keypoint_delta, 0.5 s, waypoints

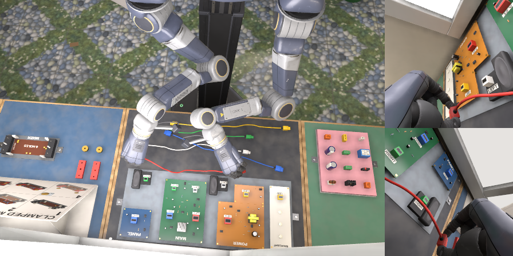R -221 1011 309, -41 90 10, -13 5 -99, 8, tips 16 29 124, 16 59 126, 6 45 62, -10 43 56, -22 42 51. L 145 1018 262, 56 83 -7, -18 20 96, 7, tips 15 -30 124, 16 -59 125, 7 -45 62, -10 -42 56, -22 -42 51. Base. Camera 1092, -1 92 38, 100 1 0

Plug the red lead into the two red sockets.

R491479487584521498586522514t502516495i502484494m500500500r500500500l500500500 L514483493453521472461520491t502484496i503515494m500500500r500500500l501501500 B500500500
